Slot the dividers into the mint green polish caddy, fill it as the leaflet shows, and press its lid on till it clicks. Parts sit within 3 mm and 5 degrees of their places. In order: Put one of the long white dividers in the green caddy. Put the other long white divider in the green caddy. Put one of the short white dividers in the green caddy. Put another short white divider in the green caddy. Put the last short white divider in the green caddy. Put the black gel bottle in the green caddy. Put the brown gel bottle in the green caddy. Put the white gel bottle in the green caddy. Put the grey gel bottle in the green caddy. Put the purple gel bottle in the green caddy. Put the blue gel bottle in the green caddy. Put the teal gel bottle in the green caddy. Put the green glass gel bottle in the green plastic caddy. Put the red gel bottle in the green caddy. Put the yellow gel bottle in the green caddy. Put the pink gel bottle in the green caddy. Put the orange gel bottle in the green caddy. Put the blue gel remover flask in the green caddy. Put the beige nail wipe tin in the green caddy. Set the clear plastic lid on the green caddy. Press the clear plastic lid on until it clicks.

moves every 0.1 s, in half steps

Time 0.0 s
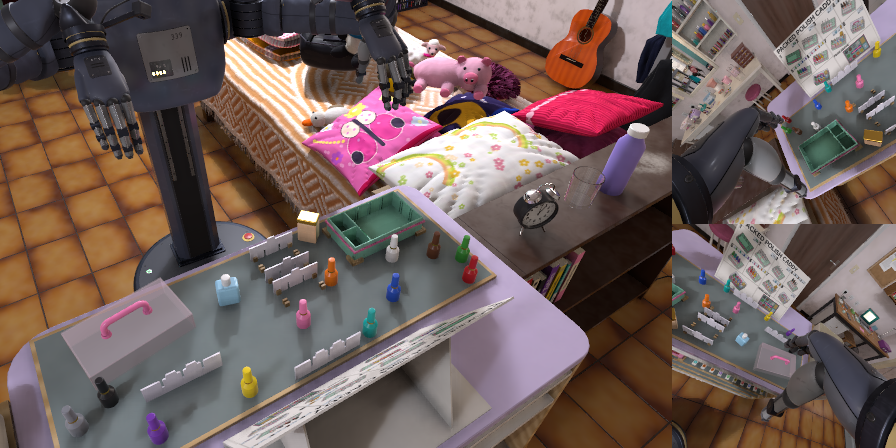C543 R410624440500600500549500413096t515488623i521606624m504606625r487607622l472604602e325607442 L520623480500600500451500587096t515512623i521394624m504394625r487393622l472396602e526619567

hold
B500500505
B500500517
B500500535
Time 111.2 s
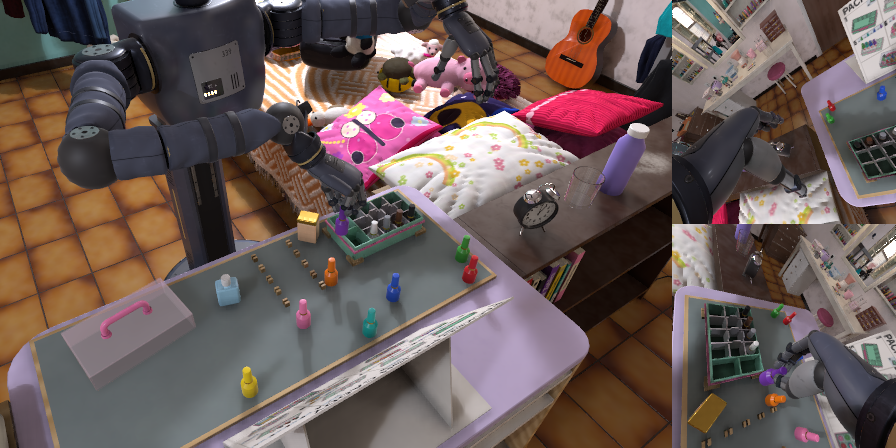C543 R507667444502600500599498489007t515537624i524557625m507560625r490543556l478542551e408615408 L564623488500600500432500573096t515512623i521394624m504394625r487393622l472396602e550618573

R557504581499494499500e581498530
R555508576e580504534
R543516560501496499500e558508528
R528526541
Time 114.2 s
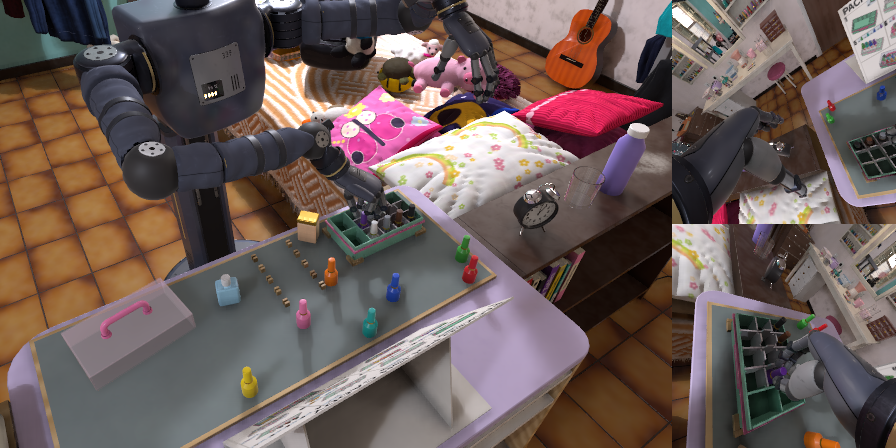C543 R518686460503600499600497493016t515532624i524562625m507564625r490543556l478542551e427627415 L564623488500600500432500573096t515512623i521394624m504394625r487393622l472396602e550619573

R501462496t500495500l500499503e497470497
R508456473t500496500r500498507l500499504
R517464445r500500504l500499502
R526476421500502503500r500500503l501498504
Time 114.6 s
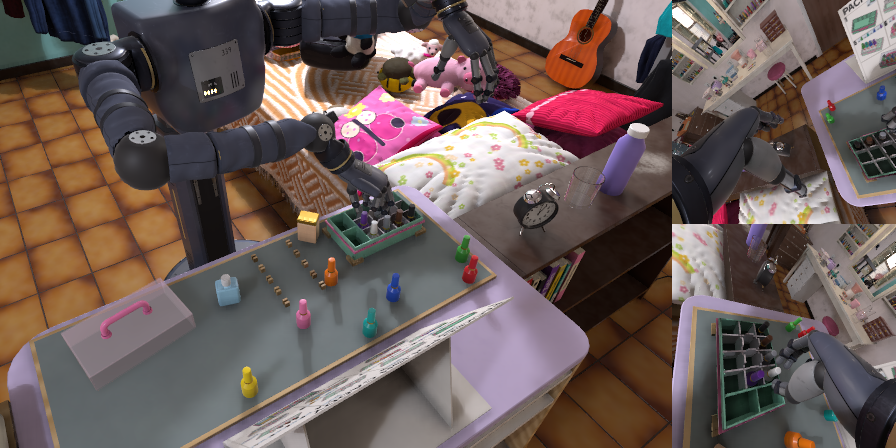C543 R521678452503600499600497493024t515528624i524566625m507567625r490541562l478540555e425621414 L564623488500600500432500573096t515512623i521394624m504394625r487393622l472396602e549618574

R531492409r500500502
R532498408501500501500r500500502l501499503
R531498409501500501500r500500502
R531500409500500503500r500500502l500500502e512504505
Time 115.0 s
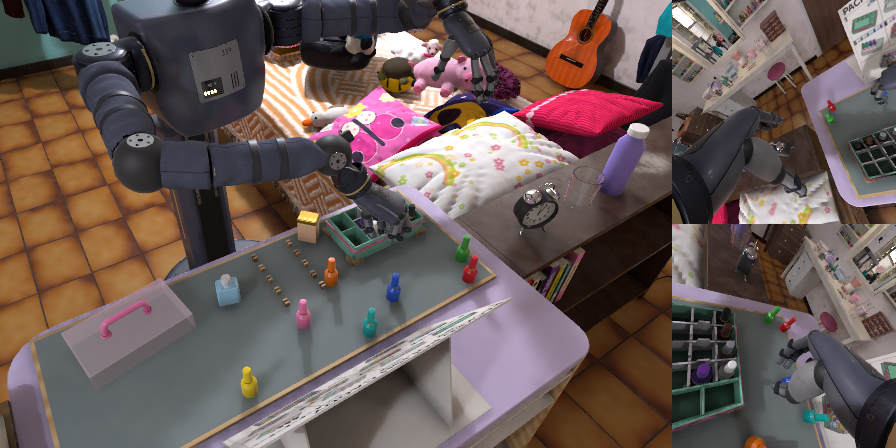C543 R528677432501600500600499492024t515528624i524566625m507567625r490541565l479539559e425622414 L564623488500600500432500573096t515512623i521394624m504394625r487393622l472396602e549618574

R531504412e520506510
R527508422r500499501
R521512438500500500500
R511508464
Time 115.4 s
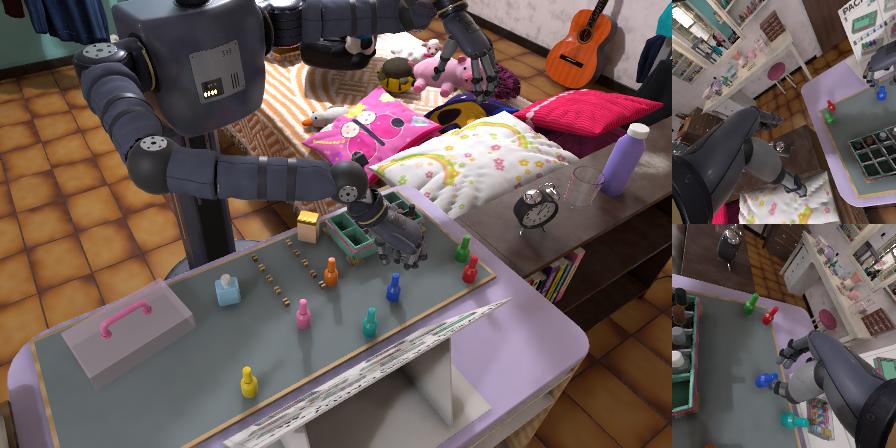C543 R533680416500600500600500493024t515528624i524566625m507567625r490540566l478539560e429625416 L564623488500600500432500573096t515512623i521394624m504394625r487393622l472396602e550618573

hold
hold
hold
hold
hold
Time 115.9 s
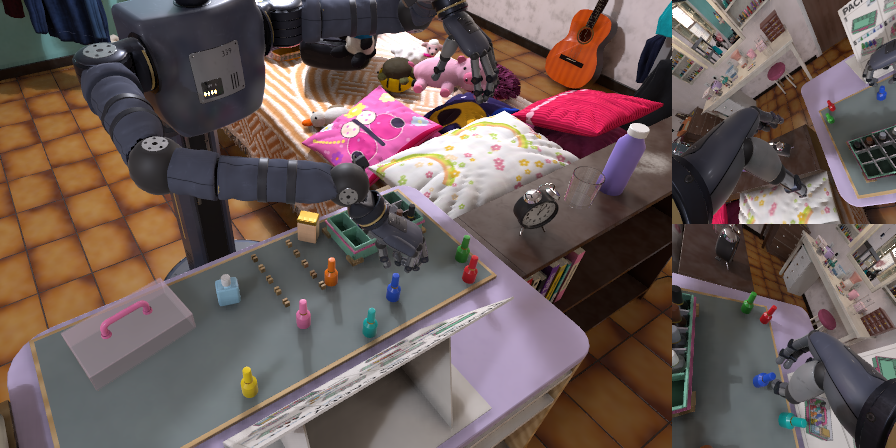C543 R533679416500600500600500493024t515528624i524566625m507567625r490540566l478539560e429625417 L564623488500600500432500573096t515512623i521394624m504394625r487393622l472396602e550618573

R501526499t500505500i499495500m500495500
R501548499
R500546500i500495500m500495500
R499528499t500504500i500495500m500494500
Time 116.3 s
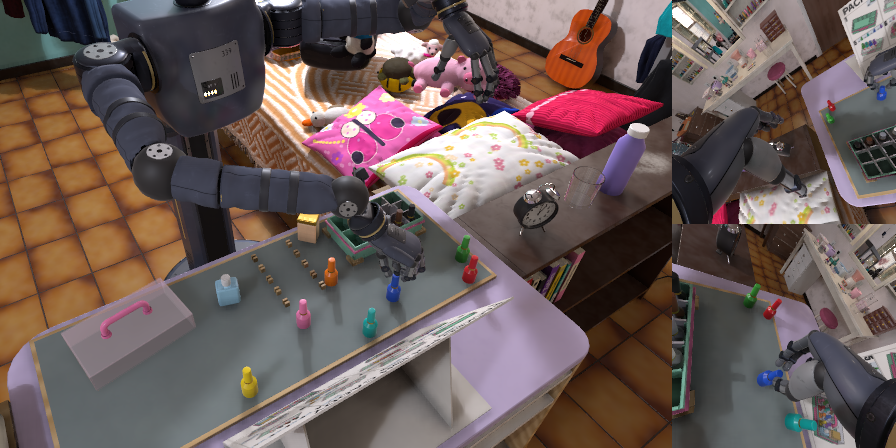C543 R533687416500600500600500493015t515532624i524561625m507562625r490540566l478539560e430629417 L564623488500600500432500573096t515512623i521394624m504394625r487393622l472396602e550618574

R499514501t500504500i500495500m500495500
Rt500504500i500495500m500494500
Rt500499500i500495500m500499500
Rt500502499i500499499m500498499
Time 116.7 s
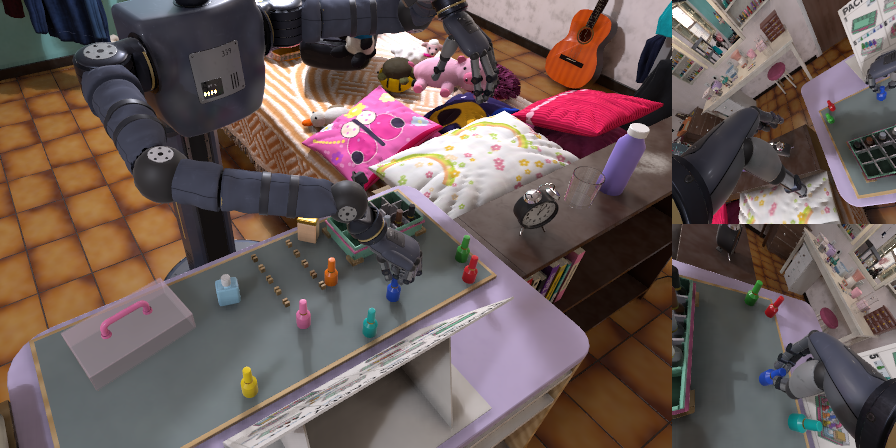C543 R533688416500600500600500493009t515533625i524556626m507557626r490540566l478539560e430630418 L564623488500600500432500573096t515512623i521394624m504394625r487393622l472396602e550618573

Rt501508498i499498499m499497498r500500499l501501498
Rt501510497m499496498r500500497
Rt501508498m500497499l501500497
R500498500i499497499r500500497l500500497
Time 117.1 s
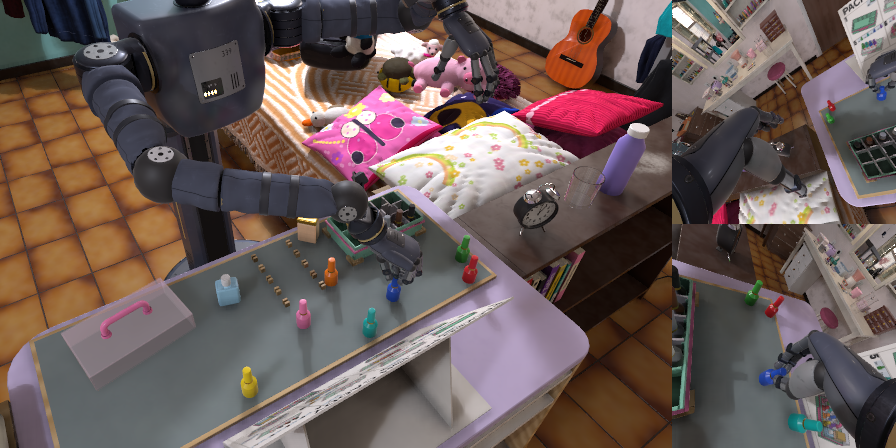C543 R533689416500600500600500493007t515535624i524557626m506557625r490540564l479539558e430630418 L564623488500600500432500573096t515512623i521394624m504394625r487393622l472396602e550618573

R500486500t500506499r500500497
R500470500r500500497l500500498
R499450501l500501498e501468496
R498436509
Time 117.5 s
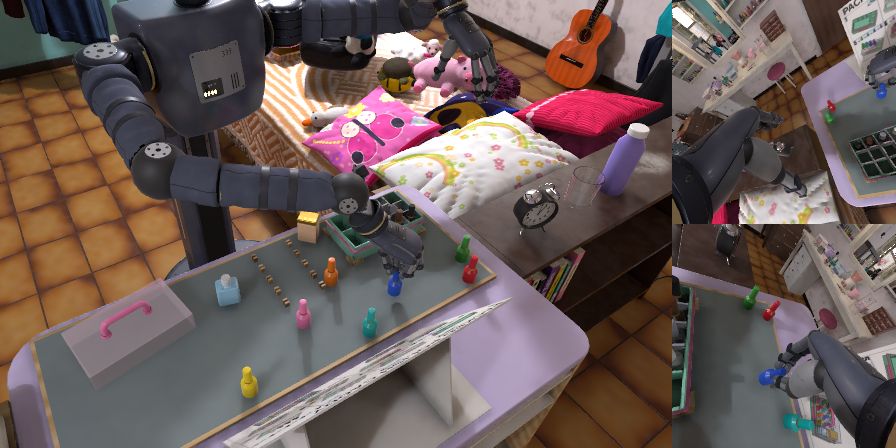C543 R533683416500600500600500493008t515535625i523557626m507557626r490540561l478540555e429627417 L564623488500600500432500573096t515512623i521394624m504394625r487393622l472396602e550618574

R496426526t500506498m499496498r500501498l500501498
R493426547
R491440567
R489460581500500500500t500507498i500496499r500501499e499462501
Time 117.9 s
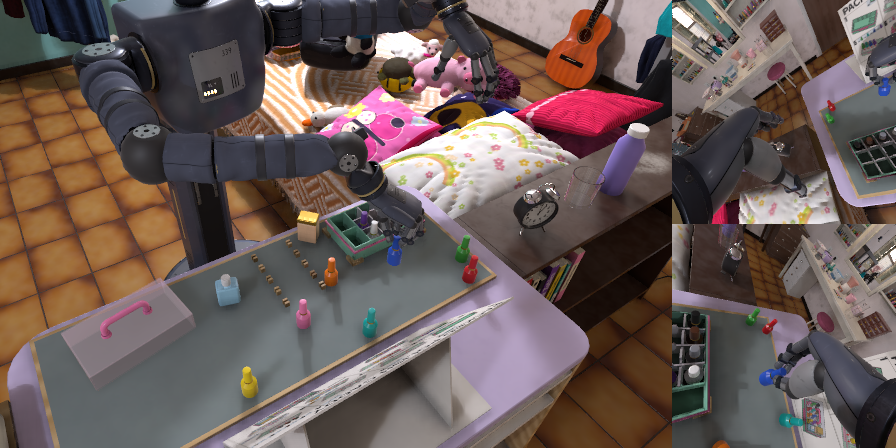C543 R532668425501600500600499493007t515535624i523557626m506557625r490541559l478541553e428618416 L564623488500600500432500573096t515512623i521394624m504394625r487393622l472396602e549618574

R486478590t500508497
R486488593i499496498m500496498r500501499l500501499
R486496593501500499500r500501498
R488500594l500501498
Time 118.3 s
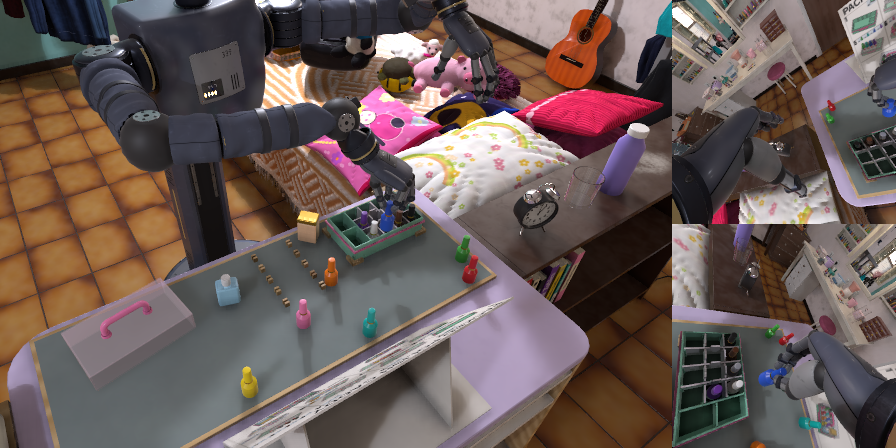C543 R529665445501600500600499492007t515535624i523556625m506557625r490542558l478541552e429613417 L564623488500600500432500573096t515512623i521394624m504394625r487393622l472396602e550619573

R486508593
R487516586e525496517
R490530561e522504514
R495536536e510510507
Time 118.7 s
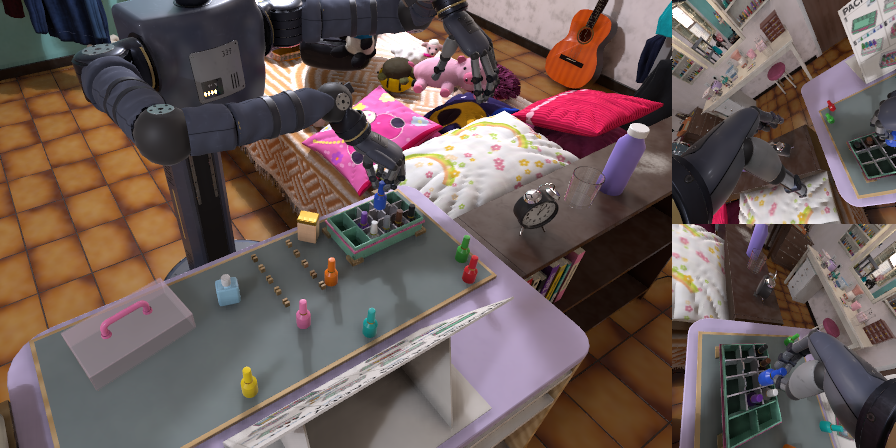C543 R527668463502600500600498492007t515535624i523556625m506557625r490542556l478542551e434613420 L564623488500600500432500573096t515512623i521394624m504394625r487393622l472396602e550618573

R498526514
hold
hold
Rt499508498r499501499
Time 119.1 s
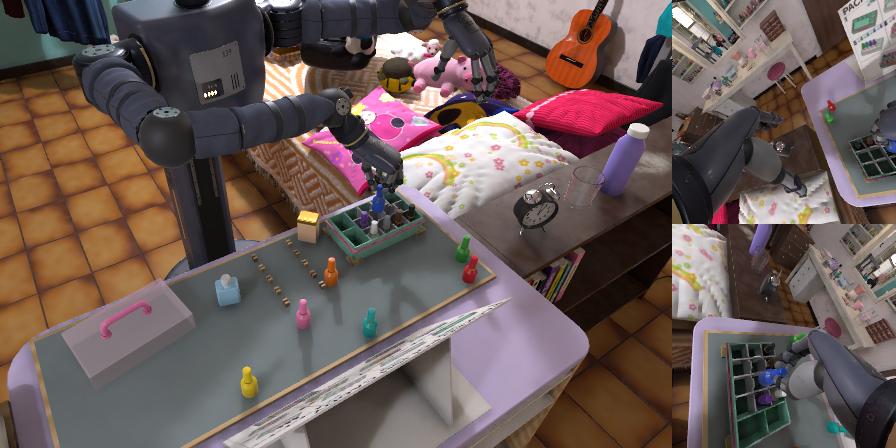C543 R527671465501600500600499493007t515535624i523556625m506557625r490542556l478542551e435614421 L564623488500600500432500573096t515512623i521394624m504394625r487393622l472396602e550619573

R499500501499500499500
hold
R499500499
hold
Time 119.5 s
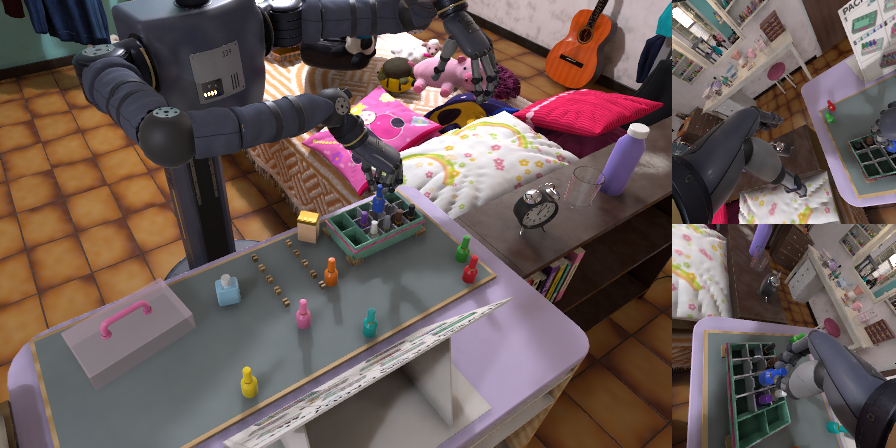C543 R526672465502600500600498493007t514535624i523556625m506557625r489543556l478542551e435614421 L564623488500600500432500573096t515512623i521394624m504394625r487393622l472396602e550619573

hold
hold
R499506501499500499500
R497518503496500499500
R497532503
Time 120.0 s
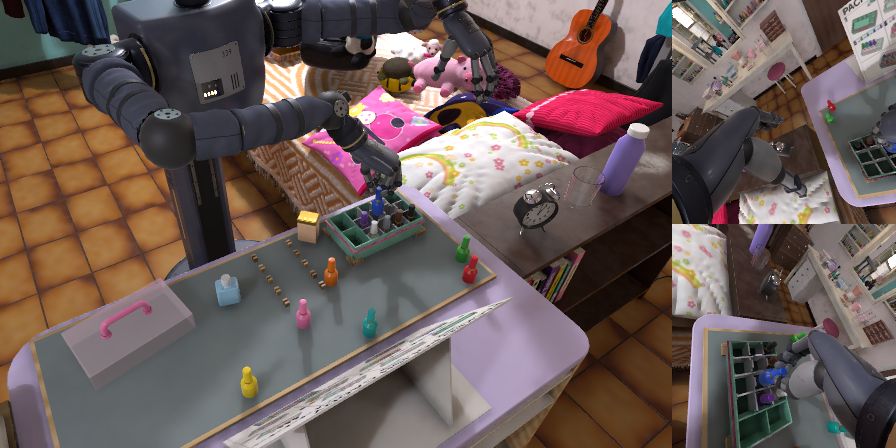C543 R526674465502600498600497493007t514535624i523556625m506557625r489543556l478542551e435615421 L564623488500600500432500573096t515512623i521394624m504394625r487393622l472396602e550619573

R499544501
R500552500
R500552500
R500538500
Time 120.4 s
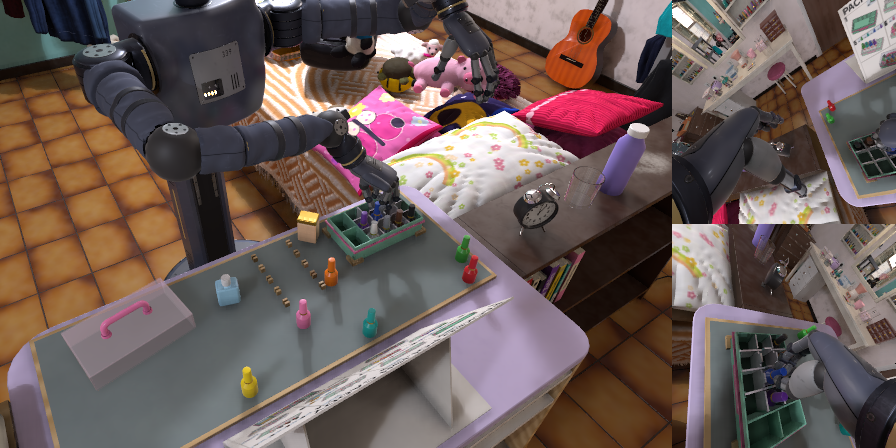C543 R526685465502600498600498493007t514535624i523556625m506557625r489543556l478542551e436622421 L564623488500600500432500573096t515512623i521394624m504394625r487393622l472396602e550619573

R500524500
R499512501
R497504500
hold
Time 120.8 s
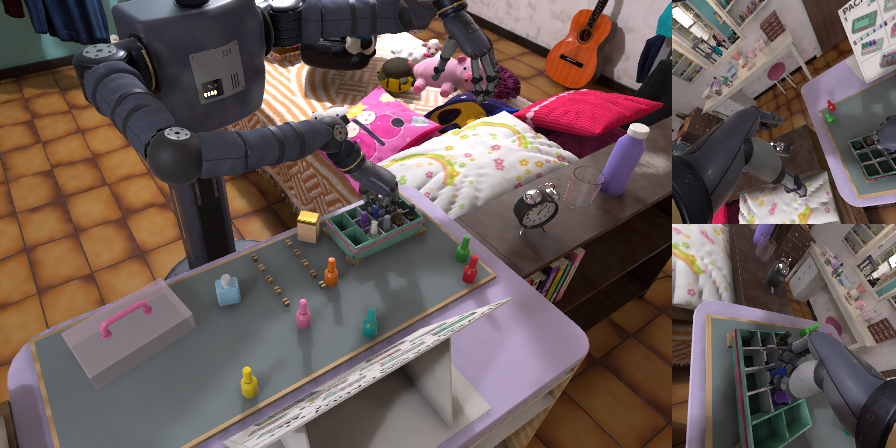C543 R526687465503600498600497493007t514535624i523556625m506557625r489543556l478542551e436624421 L564623488500600500432500573096t515512623i521394624m504394625r487393622l472396602e550619573

hold
R500500500t500506498i500497499
Rt500502500i500499500m500499500
R500498500t500499500i500501500m500501500
Rt500498500i500502500m500502500
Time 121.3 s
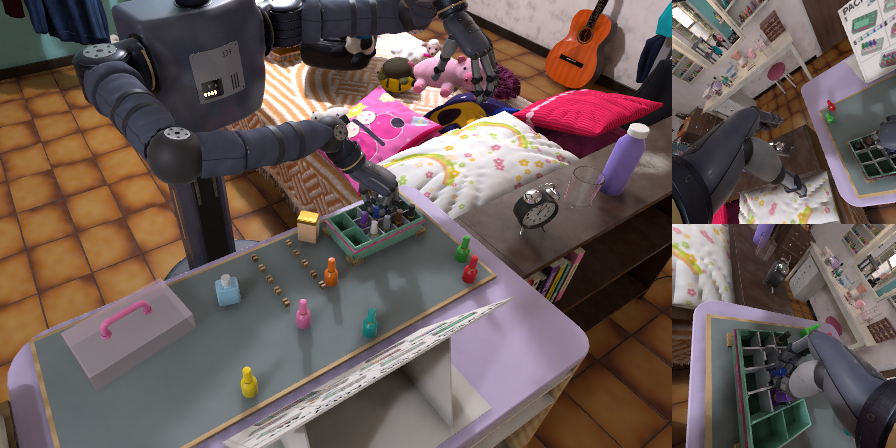C543 R526687465502600498600497493009t514534624i524557625m506558626r489543556l478542551e436624421 L564623488500600500432500573096t515512623i521394624m504394625r487393622l472396602e550619573

Rt500497500i500504500m500503500
R500496500t500496500i500505500m500504500
R500478500t500494500i500507500m500507500r500498504l501498504e501480499
R500460494t501496500r500499504l500499503
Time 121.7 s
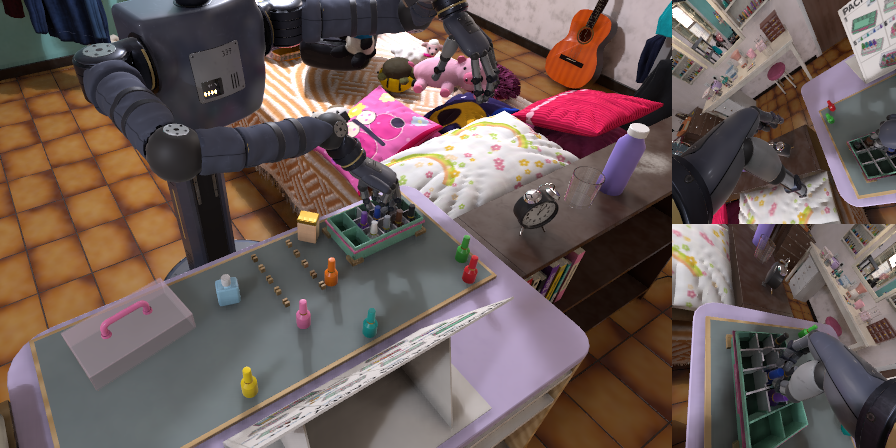C543 R526684465503600498600497493020t514529624i524563625m506564625r490542558l478541553e436622421 L564623488500600500432500573096t515512623i521394624m504394625r487393622l472396602e550618573

R497458465i500504500r500498507l501498506
R494466435l500499503
R494478411501500501500r500500504l500500503
R492490401r500500502l500500502
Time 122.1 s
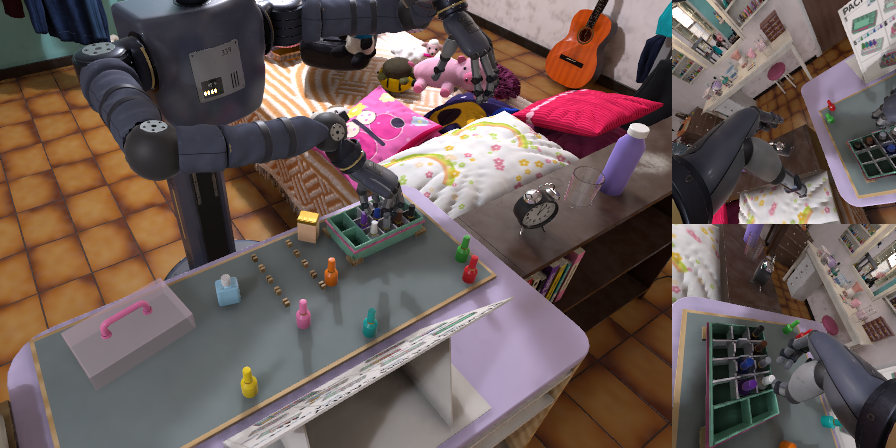C543 R525678453502600498600498493024t515528624i524566625m506566625r490540563l478540557e430618417 L564623488500600500432500573096t515512623i521394624m504394625r487393622l472396602e549618574

R492496398501500501500r500500502
R491498400e464498481
R491500400501500501500r500500502l501500501
R492498398
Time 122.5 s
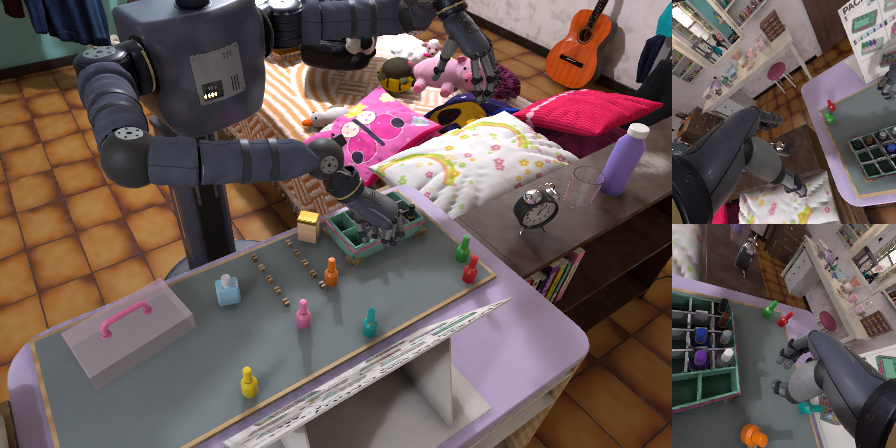C543 R523677428501600499600499493024t515528624i524566625m506566626r490540566l478539559e421619412 L564623488500600500432500573096t515512623i521394624m504394625r487393622l472396602e550619573

R492500398l501500501
R492502398501500501500
R493500400
R492502404
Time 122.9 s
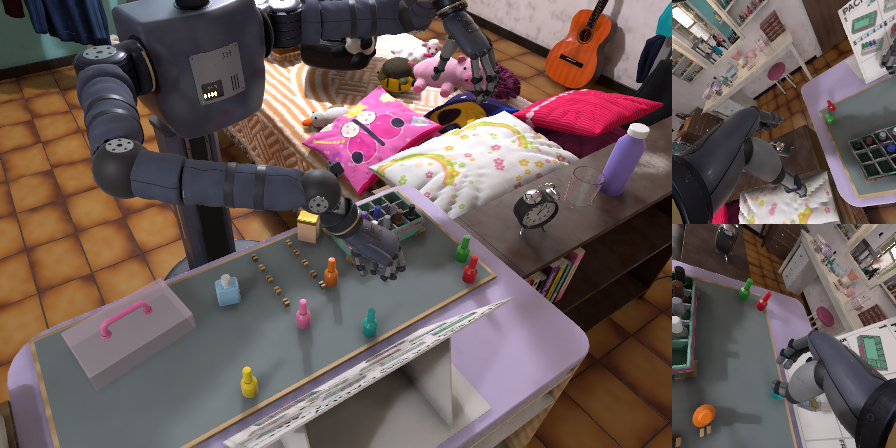C543 R521677406500600500600500493024t515528624i524566625m506566626r490541566l479539559e418623411 L564623488500600500432500573096t515512623i521394624m504394625r487393622l472396602e550619573

R493508415e501512501
R494514432
R497508462500500500500
hold
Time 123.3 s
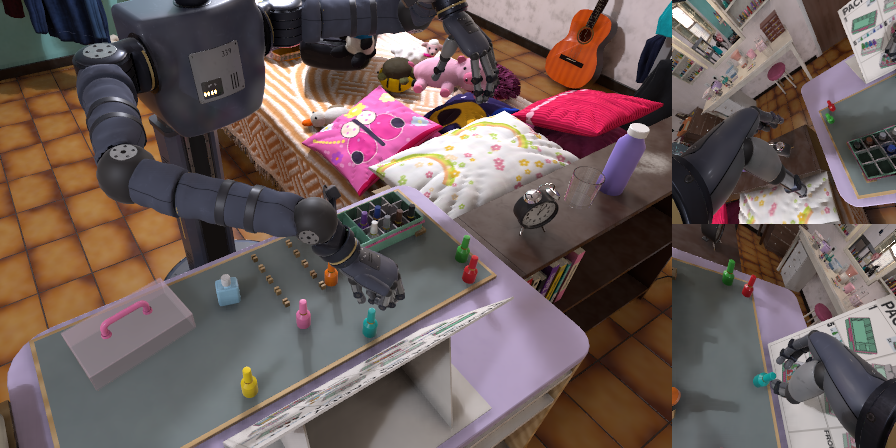C543 R520680394500600501600500493024t515528624i524566625m506566626r490541566l479539559e419625411 L564623488500600500432500573096t515512623i521394624m504394625r487393622l472396602e550618573

hold
hold
hold
R501526499t500504500i500497501m500495500
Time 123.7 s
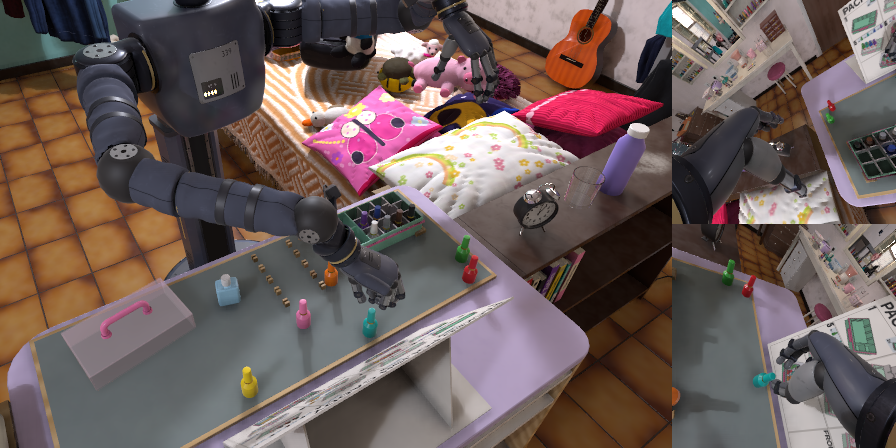C543 R520680394500600500600500493024t515528624i524566625m506566626r490541566l479539559e419625411 L564623488500600500432500573096t515512623i521394624m504394625r487393622l472396602e550618573

R501548499t500505500
R501546501t500505500i500495500m500495500
R501528501t500504500i500493500m500494500
R500514500t500504500i500493500m500495500
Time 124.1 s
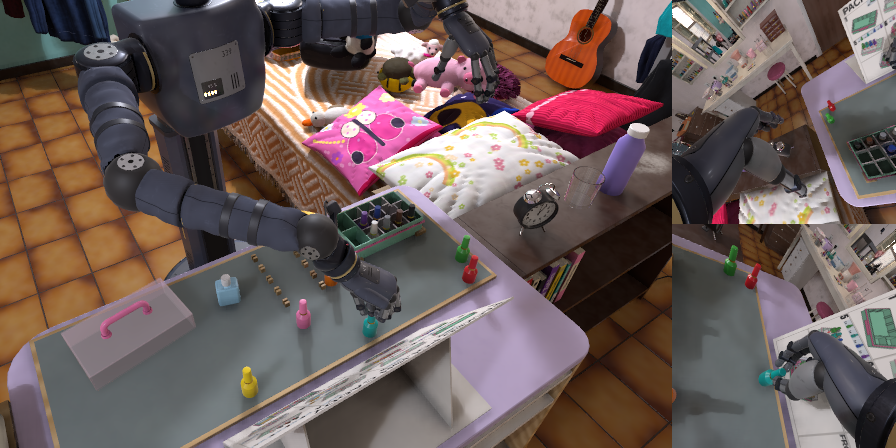C543 R521689394500600500600500493012t515533624i524560626m506559626r490541566l479539559e420630412 L564623488500600500432500573096t515512623i521394624m504394625r487393622l472396602e550618573

Rt500504500i500494500m500494500
Rt500499500i500493500m500499500
Rt500502499i500495499m500498499
Rt500507498i499497498m500497498r500500499
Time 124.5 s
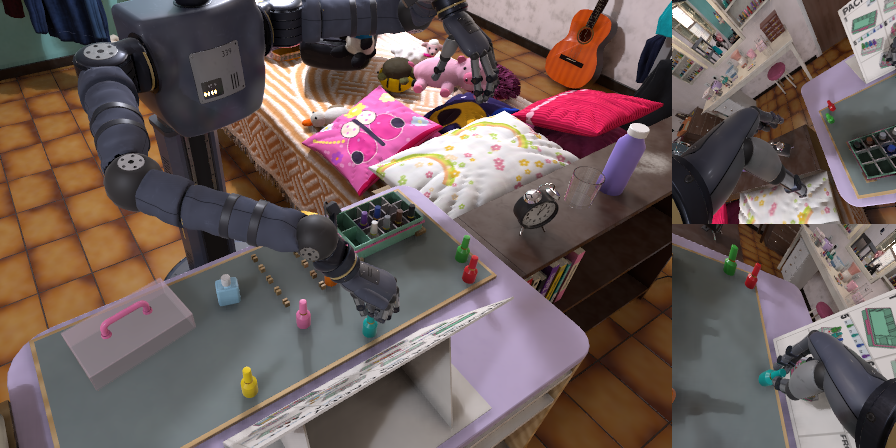C543 R521689394500600500600500493008t515532625i524554626m506557626r490541566l479539559e420630412 L564623488500600500432500573096t515512623i521394624m504394625r487393622l472396602e550618573

Rt501511497m500496498r500500497l500500497
R499500501t501509498i499499499m500497499
R499496501r500500497
R500484500t500506498i499497499r500500497l501501498
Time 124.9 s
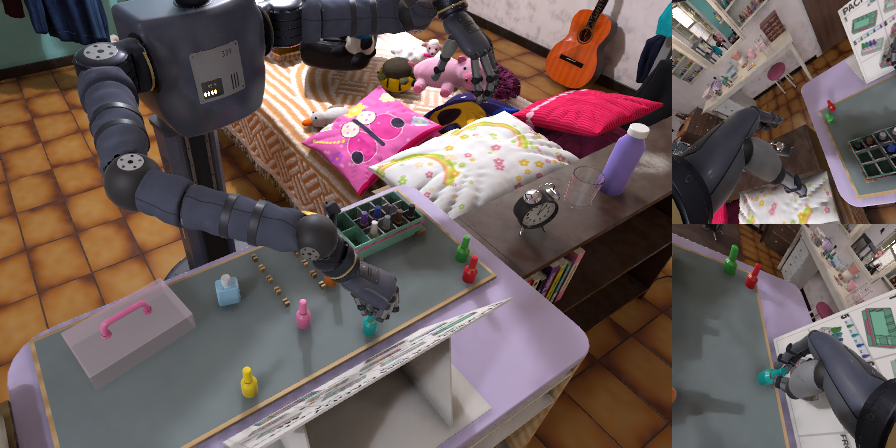C543 R520688394500600500600500493007t516535624i524556626m506557626r490540563l478540556e420630412 L564623488500600500432500573096t515512623i521394624m504394625r487393622l472396602e550618573

R500466500i499496499m500496498l501501498
R500442500r500500497l500501498e496464496
R499422501
R500404500
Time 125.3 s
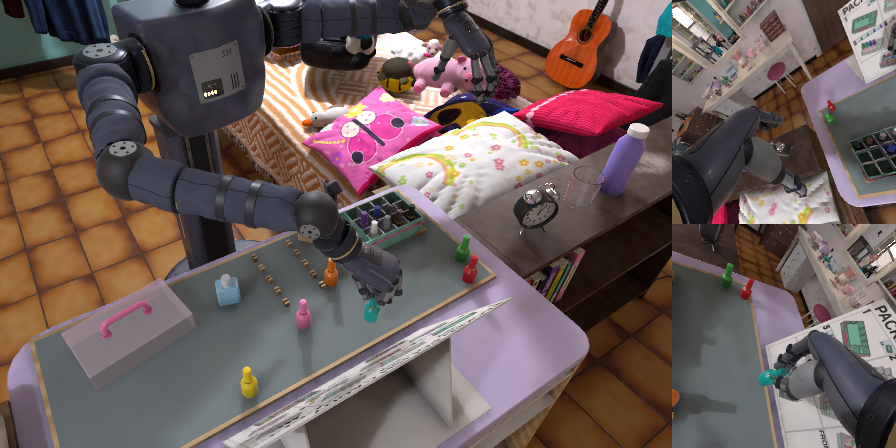C543 R521677394500600500600500493007t515534624i524556626m506557626r490541560l478541554e419624411 L564623488500600500432500573096t515512623i521394624m504394625r487393622l472396602e550618573

R500400506r500501498l500500499
R504416531
R510440560500500500500e497460503
R514468586e502468504
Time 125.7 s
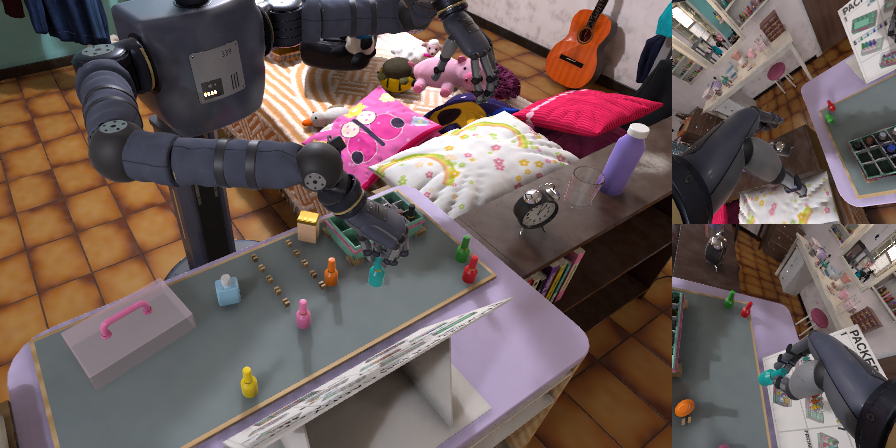C543 R522658403501600500600499493007t515534624i524556626m506557625r490541558l478541553e419615411 L564623488500600500432500573096t515512623i521394624m504394625r487393622l472396602e550619573

R516490598t500508498r500501500e507476507
R518500602500500500500r500501499l501500499e513482509
R520500604t500509497i499496498m500496498e521482513
R518500605r500501498l500501498e528482517
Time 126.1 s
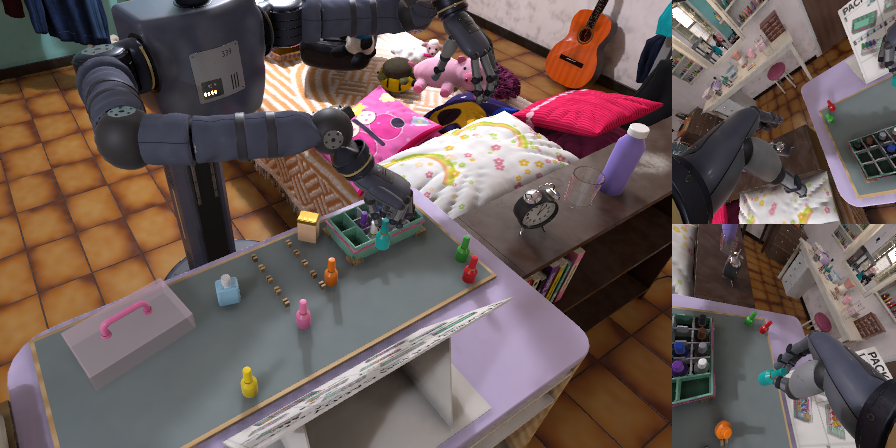C543 R526658425501600500600499493007t515535624i524556626m507557625r490542558l479541552e422610413 L564623488500600500432500573096t515512623i521394624m504394625r487393622l472396602e550618573

R518500605501500499500e531484520
R517500604t500506498i500497499e534484522
R518500602t500506499r500500501l501500501
R518504602
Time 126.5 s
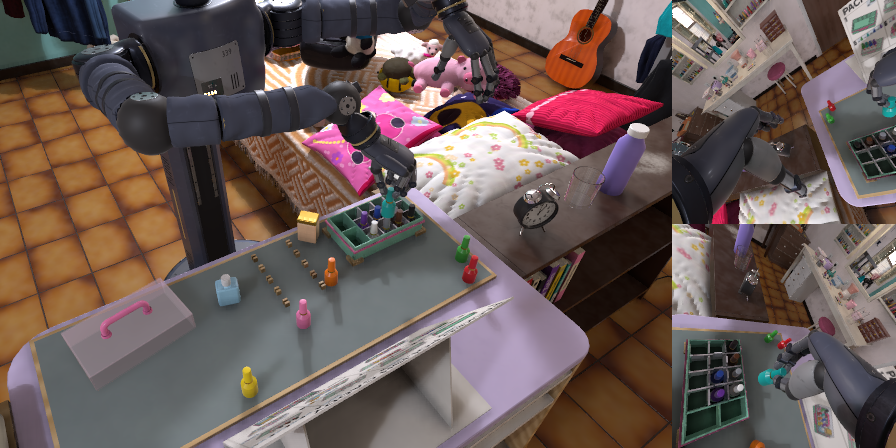C543 R530658448501600500600499492007t515534624i524556625m507557625r490543557l478542552e429606418 L564623488500600500432500573096t515512623i521394624m504394625r487393622l472396602e550619573

R517514601m499497499
R516530595499500499500
R514546583e543510533
R509554556e532518524
